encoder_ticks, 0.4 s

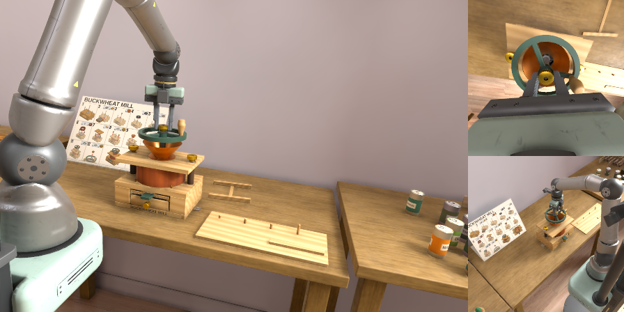R joints 47 16 42 108 -12 61 166, 479 -78 261, 0 1 -100, 25 -97 -1, 30. Torso joints 519. Base. Camera -475 -470 499, 94 16 -30, 20 -98 10
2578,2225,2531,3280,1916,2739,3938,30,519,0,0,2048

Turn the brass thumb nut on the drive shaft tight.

2578,2225,2532,3280,1915,2739,3938,45,519,0,0,2048
